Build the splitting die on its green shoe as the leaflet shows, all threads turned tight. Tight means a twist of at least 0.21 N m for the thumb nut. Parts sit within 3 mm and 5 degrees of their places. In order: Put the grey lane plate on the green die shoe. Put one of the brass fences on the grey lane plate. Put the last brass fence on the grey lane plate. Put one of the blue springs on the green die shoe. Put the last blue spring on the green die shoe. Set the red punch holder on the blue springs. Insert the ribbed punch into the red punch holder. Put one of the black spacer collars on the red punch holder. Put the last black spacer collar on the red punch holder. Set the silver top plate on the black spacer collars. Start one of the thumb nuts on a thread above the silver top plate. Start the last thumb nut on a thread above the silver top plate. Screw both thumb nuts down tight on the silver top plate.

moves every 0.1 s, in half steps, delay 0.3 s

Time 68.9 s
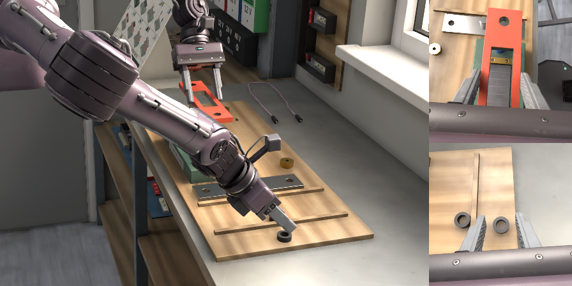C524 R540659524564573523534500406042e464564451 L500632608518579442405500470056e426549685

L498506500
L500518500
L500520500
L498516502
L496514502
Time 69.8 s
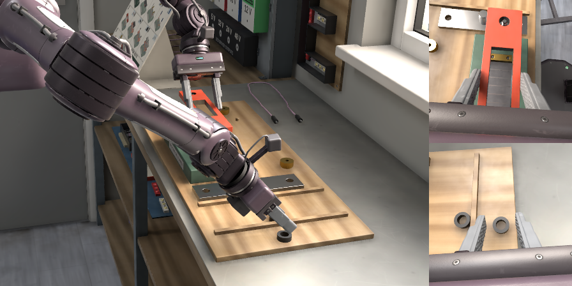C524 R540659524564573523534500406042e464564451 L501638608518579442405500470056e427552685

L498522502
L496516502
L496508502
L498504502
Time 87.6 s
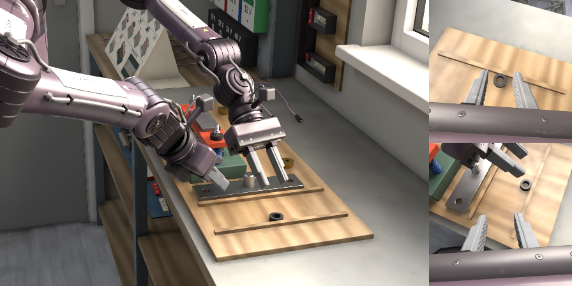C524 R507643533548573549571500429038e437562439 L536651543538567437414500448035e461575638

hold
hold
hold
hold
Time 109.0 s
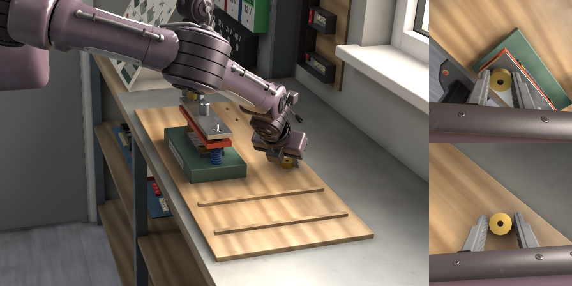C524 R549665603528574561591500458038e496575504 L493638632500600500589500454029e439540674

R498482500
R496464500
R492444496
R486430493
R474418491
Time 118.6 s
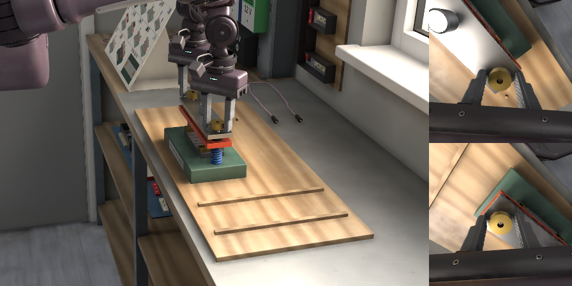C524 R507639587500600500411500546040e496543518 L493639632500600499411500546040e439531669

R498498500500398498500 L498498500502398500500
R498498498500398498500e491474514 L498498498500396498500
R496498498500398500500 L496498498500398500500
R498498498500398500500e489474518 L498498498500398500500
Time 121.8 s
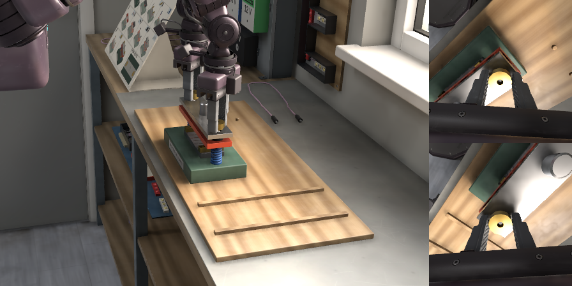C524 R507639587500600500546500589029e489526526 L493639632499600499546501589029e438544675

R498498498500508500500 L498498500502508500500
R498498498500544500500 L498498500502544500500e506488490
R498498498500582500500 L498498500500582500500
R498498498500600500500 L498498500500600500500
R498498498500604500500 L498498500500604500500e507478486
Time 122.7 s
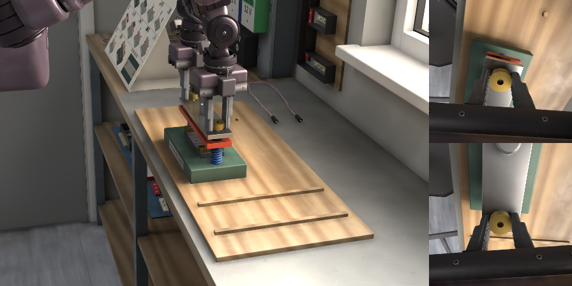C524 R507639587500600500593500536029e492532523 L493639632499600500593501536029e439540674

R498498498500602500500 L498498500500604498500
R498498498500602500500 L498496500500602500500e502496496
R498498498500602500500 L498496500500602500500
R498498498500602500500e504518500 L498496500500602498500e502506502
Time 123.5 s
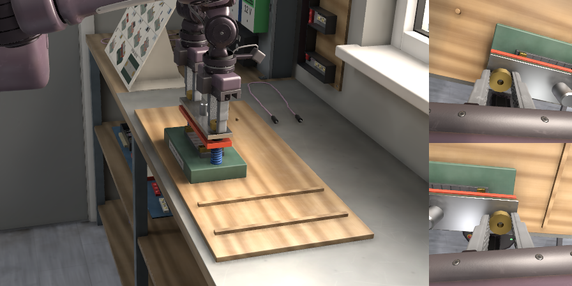C524 R507639587500600500537500407029e496543518 L493639632500600500536500407029e439534671

R500496498500602500500e500498504 L496496500500602500500
R500496498500604500500e500498506 L498496500500602500500e502498496
R498496498500604500500e498494508 L498496500500602500500e502508502
R498496498500602500500 L498496500500602500500
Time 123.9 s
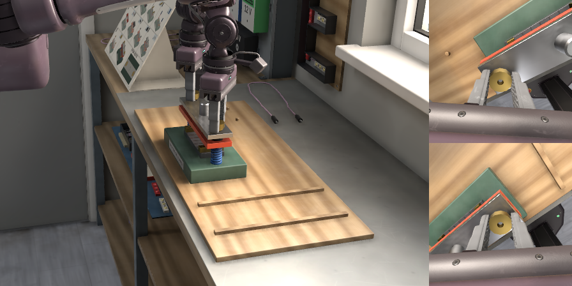C524 R507639587500600500460500408029e496544518 L493639632500600500460500408029e439534671

R498496498500602500500e500502504 L498496500500604500500e502504500
R498496496500602500500e500500504 L498496500500604500500
R498496498500602500500e500498504 L498496500500602500500
R498496498500596500511e498494508 L498496502500596500511
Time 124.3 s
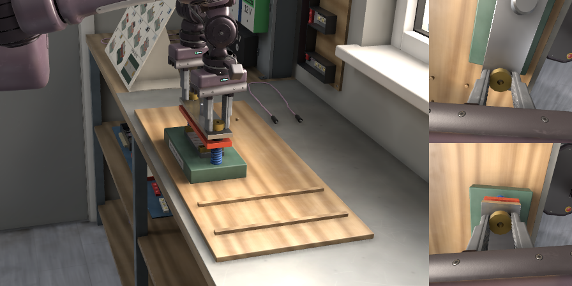C524 R507639587500600500407500464029e496544518 L493639632500600499407500463029e439534671

R498496498500560500500 L498496502500560500500
hold
hold
R496496498500500500500 L498496500
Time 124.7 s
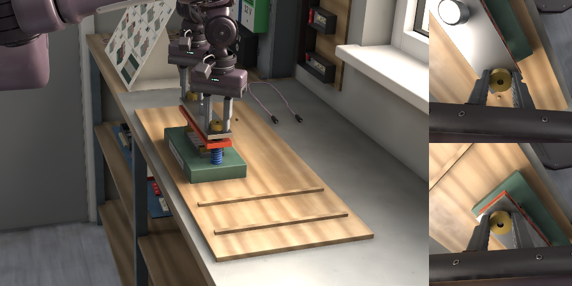C524 R507639587500600500408500538029e496543519 L493639632500600499408500538029e439531670

R496500498 L498498498500500500500
R498500498
hold
hold
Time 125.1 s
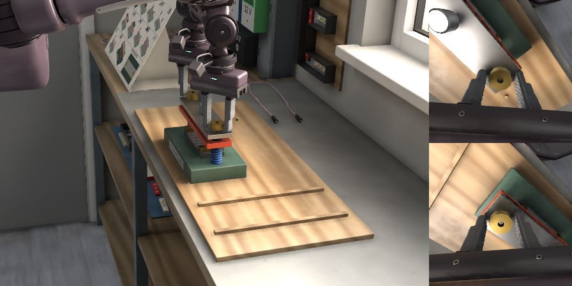C524 R507638587500600500412500547040e496543518 L493638633500600499411500546040e439531669

R498498498500456500500 L496498498500456500500
R498498498500412500500 L496498498500412500500
R496498500500398500500e493474514 L498500500500398500500
R498498500500398500500 L498500500500398500500
R498500498500398500500 L498498500500398500500
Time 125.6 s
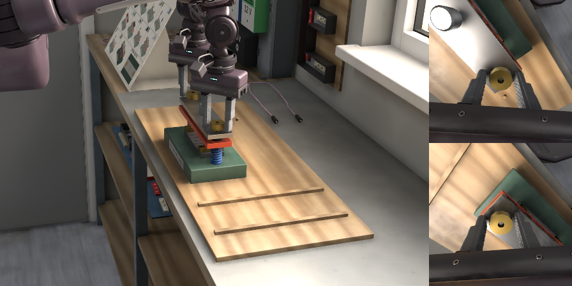C524 R507639587500600500406500534040e496543518 L493638632500600499406500534040e439532670

R498500498500398500500e489476516 L498498498500398500500
R498498498500396500500 L500498498502398500500
R498496498500398500500 L498498498502398500500
R498498498500398500500e487474517 L498498498500398500500e506516502
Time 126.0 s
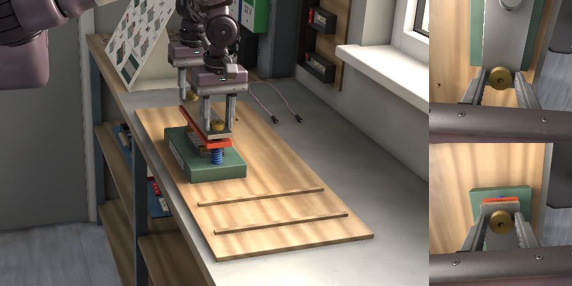C524 R507639587500600500409500458040e494537520 L493638633500600499409500458040e438537673

R498498498502398500500 L498500498500398500500
R498498498502398500500e496490508 L498498498500396500500
R498500498500398500500e502504504 L498498498500396500500e504502496
R498500498500398500500e500504506 L498498498502398500500
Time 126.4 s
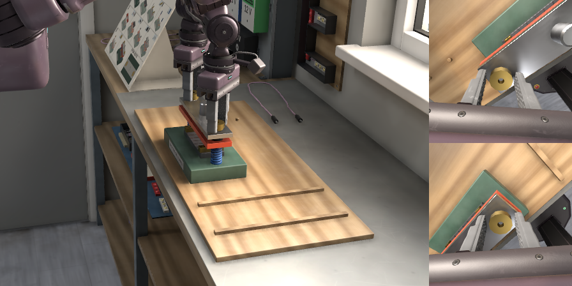C524 R507639587500600499465499406040e491531524 L493638632500600500465500406040e438542675

R498498498500398500500e500504502 L498498498502398500500e506498496
R498498498500396498500e500502502 L498500498500398500500e506494494
R498498498502396500500e500502502 L498498498500398498500
R498498498500398500500e502504502 L496498498500398500500e504500496
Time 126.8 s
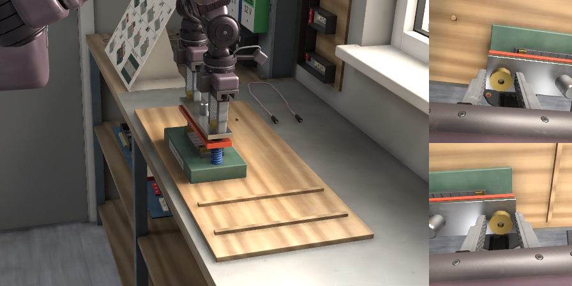C524 R507639587500600500542500409040e491529525 L493638632500600500542500409040e439543675

R500498500500398500500e500500504 L498498500500398500500
R498500500500398500500e502504504 L500498498500398500500e506504496
R498498498500398500500e500502502 L496500498500396500500e506498494
R498498498500398500500e500502502 L498498498500396500500
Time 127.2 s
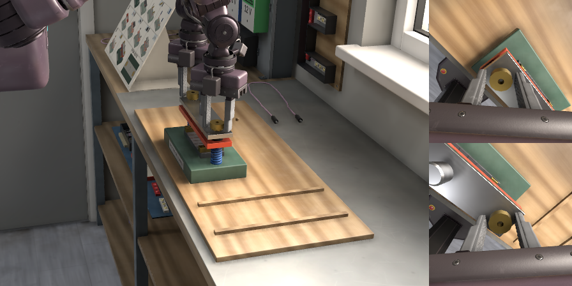C524 R507639587500600500594500466040e491529524 L493638632500600500594500465040e439543675

R498498498500398500500e502504502 L498498498500398500500e504502496
R498498498500398500500 L498498500500398500500e506496492
R498500498500404500500e494490510 L498498498500404500500
R498500498500440500500 L496500498500440500500
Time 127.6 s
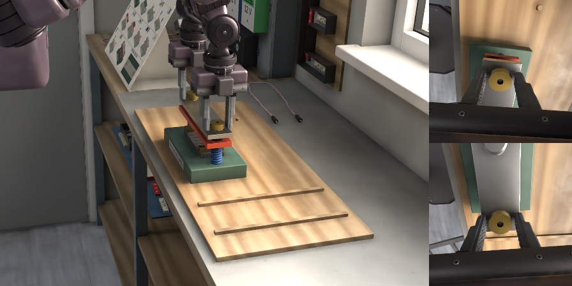C524 R507639587500600500591500542040e490529525 L493638632500600500591500542040e439543675

hold
R498498498500498500500
R498498498500500500460 L500498498500500500460
hold
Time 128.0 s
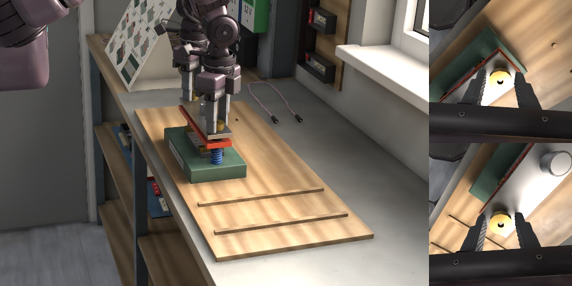C524 R507639587500600500547500588040e489527526 L493639632500600500547500588040e439543675

hold
hold
hold
hold
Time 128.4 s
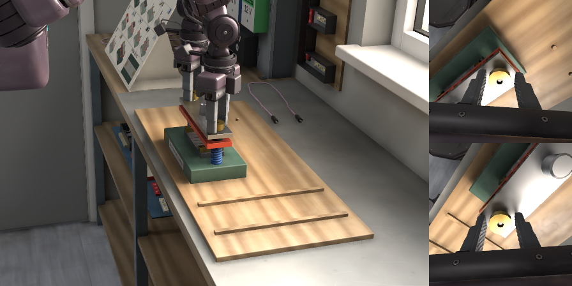C524 R507639587500600500546500589040e489527526 L493639633499600500546500589040e439544675

R498498498500508500500 L498498500500508500500
R498498498500544500500 L498498500500544500500
R498498498500582500500 L498498500500582500500
R498498498502598500500 L498498500500600500500e507482488
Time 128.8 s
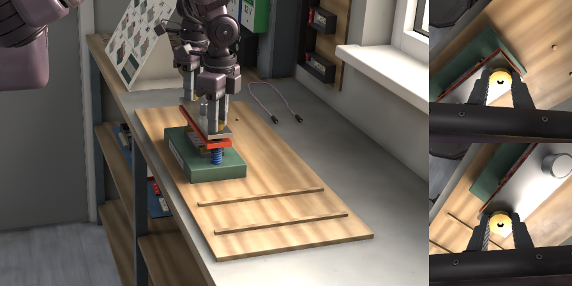C524 R507639587500600500546500589029e489527526 L493639632499600500546501589029e439544675

R498498498500602500500 L498498500500604500500
R498498498500604500500 L498498500500604500500e505474486
R498498498500602500500 L498496500500604500500
R498498498500602500500 L498496500500604500500
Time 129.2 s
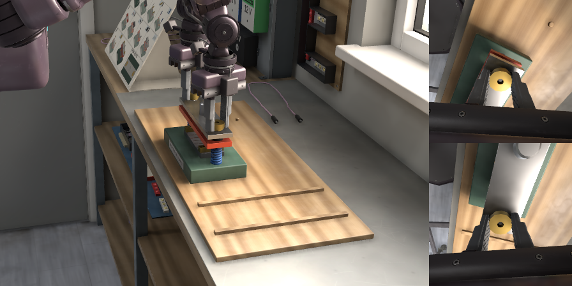C524 R507639587500600500584500554029e492531523 L493639632499600500584501554029e439541674

R498498498500604500500 L498496500500604500500
R498498498500602500500e506522496 L498496500500604500500
R498498498500602500500 L498496500500604500500e502492494
R498498498500602500500 L498496500500602498500
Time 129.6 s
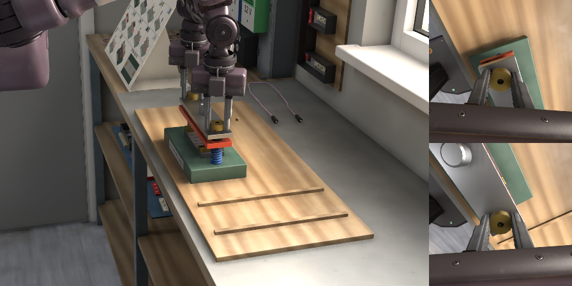C524 R507639587500600500598500479029e494538520 L493639632499600500598501479029e439536672

R498498498500602500500e504514500 L498496500500602500500e502506502
R498498498500604500500e500502504 L498496500500604500500
R498498498500604500500 L498496500500602500500e502504500
R498498498500602500500e500502506 L498496500500602500500
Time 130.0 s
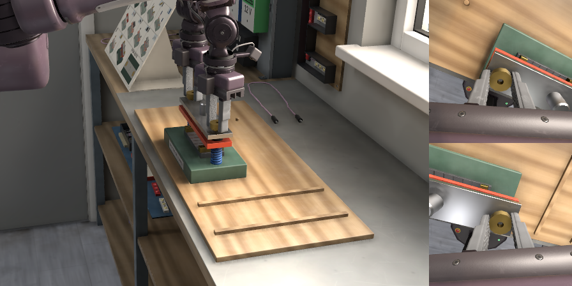C524 R507639587500600500554500416029e496543518 L493639632500600500554500416029e439534671

R498498498500602500500e500500506 L498496500500602500500e502500500
R498498498500602500500e500500506 L498496500500604500500
R498498498500602500500e500500504 L498496500500604500500e502504500
R498498498500602500500e500500504 L498496500500602500500
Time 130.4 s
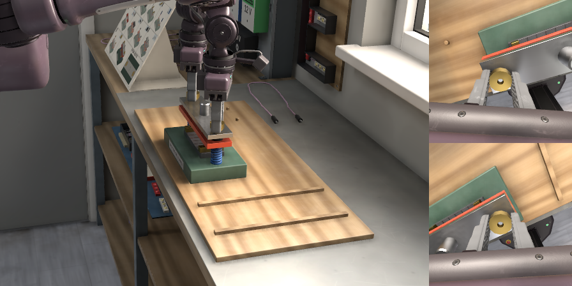C524 R507639587500600500479500402029e496543518 L493639632500600500479500402029e439534671

R498498498500604500500 L498496500500602500500e502500498
R498498498500604500500e500500504 L498496500500604500500e502508502
R498496498500602500500 L498496500500602500500
R498496498500602500500e498494506 L498496500500602500500
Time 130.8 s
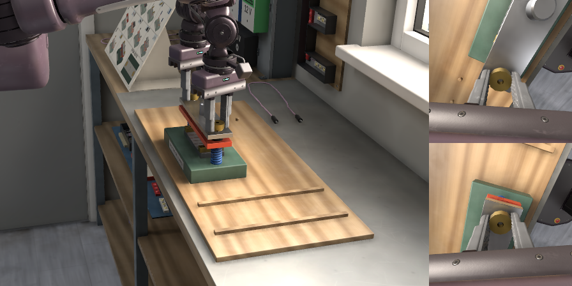C524 R507639587500600500422500438029e496543518 L493639632500600500421500438029e439534671

R498496498500596500511 L498496500500596500511
R498496498500560500500 L498496500500560500500
hold
L498496500500504500500
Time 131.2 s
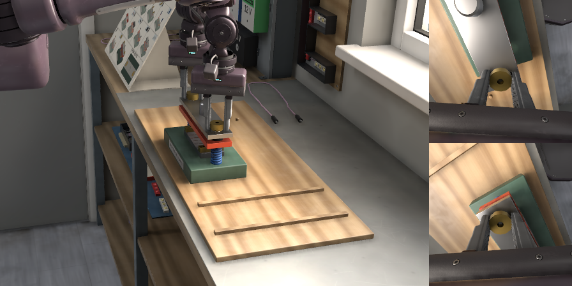C524 R507639587500600500402500522029e496543518 L493639632500600499402500521029e439533671

hold
hold
R498500498500492500500 L498500498500492500500
R498500498500456500500e496484510 L498500498500456500500
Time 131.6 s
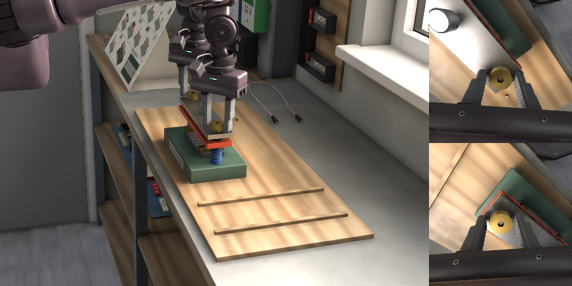C524 R507639587500600500411500546040e496544518 L493638633500600499412500547040e439531670

R498498500500418500500 L498498498500418500500
R498498500500402500500 L496498498500400500500
R496498498500398500500 L496498500500398500500
R496500498500396500500e491474514 L498498500500398500500e504520506
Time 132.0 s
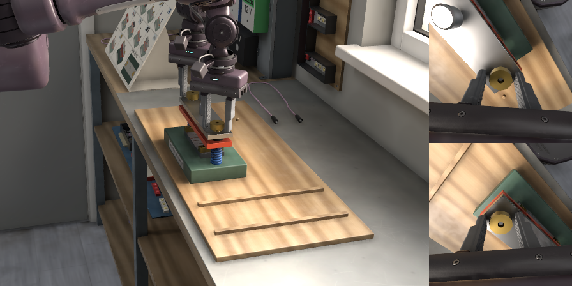C524 R507639587500600500406500533040e496543518 L493639632500600499406500533040e439532670

R498498498500398500500 L498498498500398500500
R498498498500398500500 L498498498500396500500
R498498498500398500500e489474516 L498500498500396500500
R500498498500398500500 L498500498502398500500
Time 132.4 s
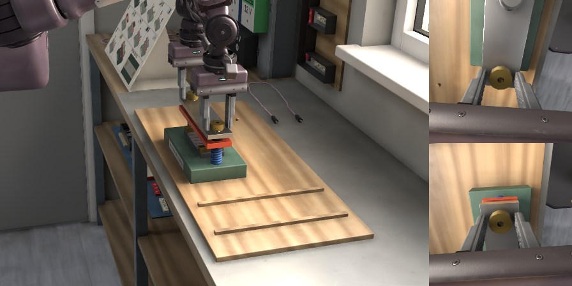C524 R507639587500600500406500467040e494537520 L493638633500600499405500467040e438537673

R498498498500398500500 L498498500502398500500
R498500498502398500500e494490510 L498498500500398500500e504516502
R498498500502398500500e496496506 L498498498500398500500e504498496
R498498498500398500500e500502504 L498498496500398500500e504496494
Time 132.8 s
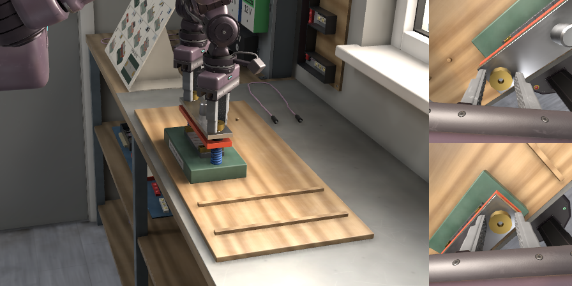C524 R507639587500600499465499406040e492531523 L493638632500600500466500406040e438542675

R498498498500396500500e502504502 L498498496500398500500e504496494
R498498498500396500500e500500504 L498500500500398500500e504498494
R498500498500398500500e502504502 L498498500502398500500
R498500498502398500500e502502502 L498498498500396500500e504500494
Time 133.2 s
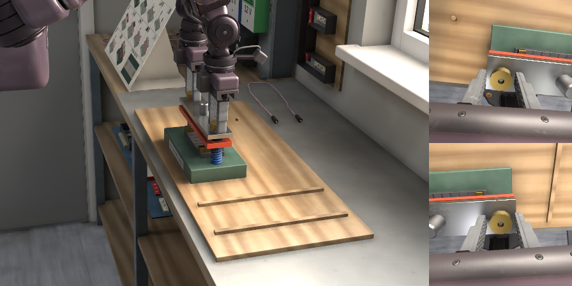C524 R507639587500600500533500405040e491529524 L493638633500600500533500405040e438543675

R498498498502398500500e500502502 L498498498500396500500
R498498498500398498500e502504502 L498498498500398500500e504506498
R498498498500398498500e500502506 L498500498500398500500e504498494
R498498498500398500500e502506504 L498498498500398500500
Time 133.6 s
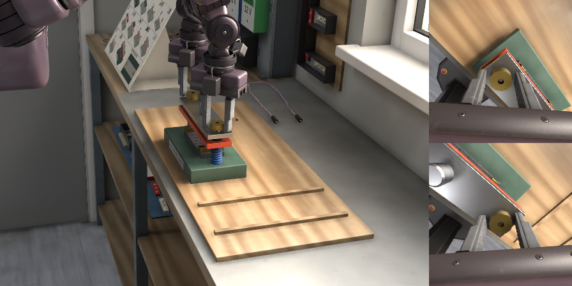C524 R507639587500600500594500466040e491529524 L493639633500600500594500466040e439543675

R498498498500398500500 L496498498500398500500e504502496
R500498500500398500500e500502506 L498498498500398500500e504498496
R498498498500404500500 L498498498500404500500
R498500496500440500500 L498498498500440500500
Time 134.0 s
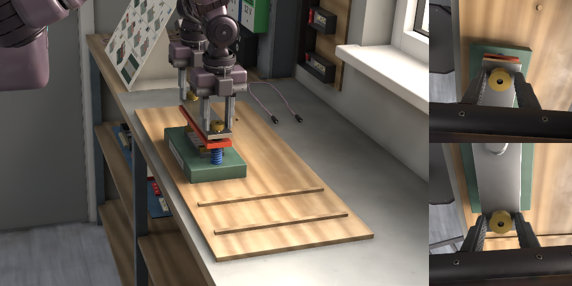C524 R507639587500600500591500542040e491529524 L493638632500600500591500542040e439543675

R498498498500480500500
hold
R498498498500500500460 L498498498500500500460
hold
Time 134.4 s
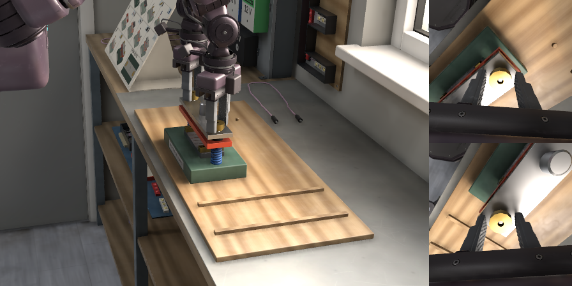C524 R507639587500600500547500588040e490527525 L493638632499600500547501588040e438544675

hold
hold
hold
hold
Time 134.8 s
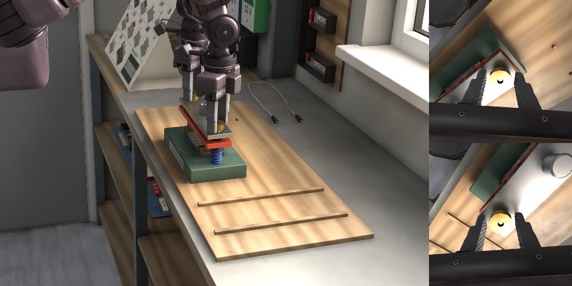C524 R507639587500600500546500589040e490527525 L493638632499600500546501589032e438544675

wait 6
R496498496500544500500 L498500500502544500500
R496498496500588500500 L498500500502588500500e507480488
R496498496500602500500 L498500500500602500500
R498498496500604500500 L498500500500602500500
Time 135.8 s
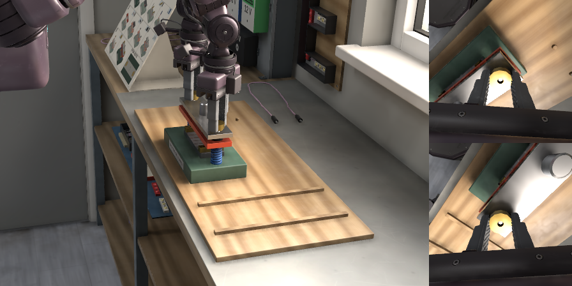C524 R507639587500600500546500589029e490527525 L493638632499600500546501589029e438544675

R498498498500604500500 L498498500502602500500e507478486
R498498498500604500500 L498498500500604500500
R498498496500604500500 L498498500500604500500
R498498496500604500500 L498498500500604498500e505476484
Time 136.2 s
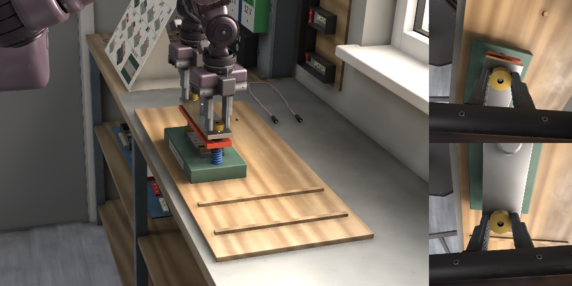C524 R507639587500600500593500537029e493533522 L493638632499600500593501537029e439540674

R498498496500602500500 L498498500500602498500
R498498496500602500500 L498498500500602498500e502498496
R498498496500604500500 L498498500500604498500
R498498496500604500500e502504500 L498498500500604498500e502508502
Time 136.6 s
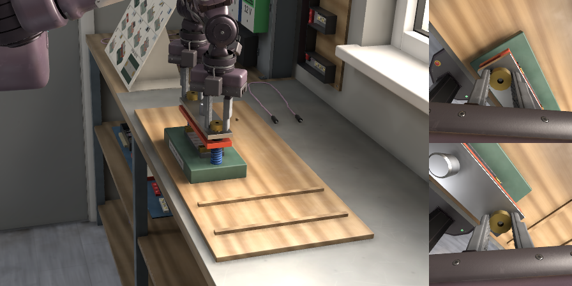C524 R507639587500600500592500460029e495539520 L493638632500600500592501460029e439535671

R498498496500602500500 L498498500500602498500
R498498496500602500500e500500502 L498498500500602500500e502506500
R498498496500602500500e500500502 L498498500500602500500
R498498496500604500500e500498504 L498498500500602500500e502502498
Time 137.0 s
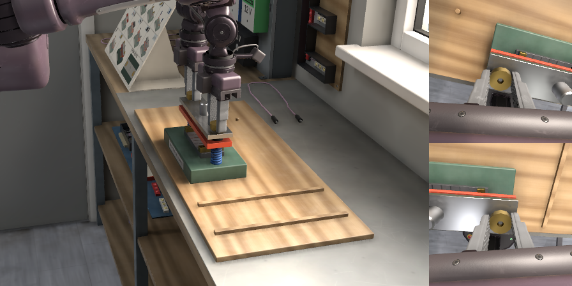C524 R507639587500600500536500407029e496543518 L493638632500600500536500407029e439534671

R498498496500604500500e500498504 L498498500500604500500e502506500
R498498496500602500500e500504500 L498498500500604500500e504508500
R498498496500602500500e500500504 L498498500500602500500
R498498496500602500500e500502502 L498498500500602500500e502498498
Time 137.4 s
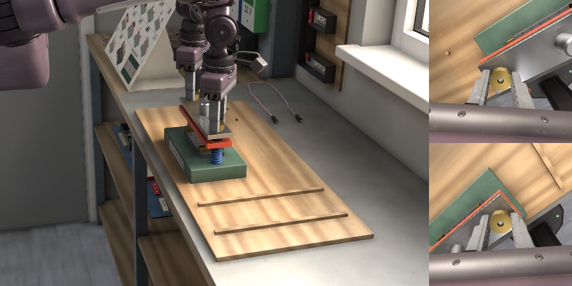C524 R507639587500600500469500405029e496543518 L493639632500600500469500405029e439534671

R498498496500604500500e500500502 L498498500500604500500e502508502
R498498496500604500500 L498498500500602500500
R498498496500602500500e500500502 L498498500500602500500
R498498496500594500511 L498498500500596500511
